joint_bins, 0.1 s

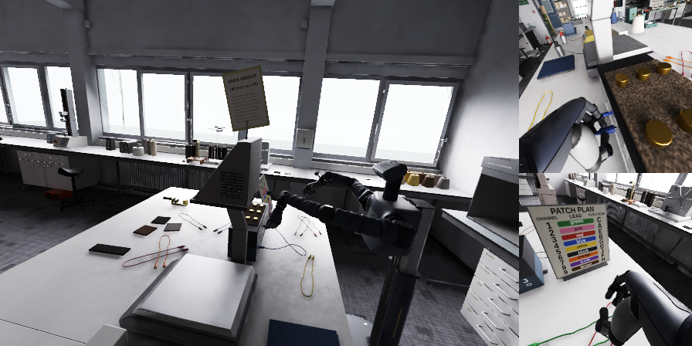R joints 124 89 -104 131 -110 82 -77, 456 -361 213, 31 37 -88, 64 -76 -9, 7, tips 18 31 107, 18 63 108, 6 43 74, -10 40 66, -22 39 60. L joints 95 -7 -100 43 -118 99 -31, 704 37 125, 45 -6 -89, 3 -100 8, 0, tips 15 -36 105, 18 -57 108, 6 -45 63, -10 -43 56, -22 -42 51. Torso joints 721. Base. Camera 595 1212 761, 14 -96 -25, -98 -16 7

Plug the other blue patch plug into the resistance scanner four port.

127 126 127 125 127 126 128 18 128 128 128 128 128 128 128 128 128 128 128 128 128 128 128 128 127 128 125 128 127 126 0 128 128 128 128 128 128 128 128 128 128 128 128 128 128 128 128 128 128 128
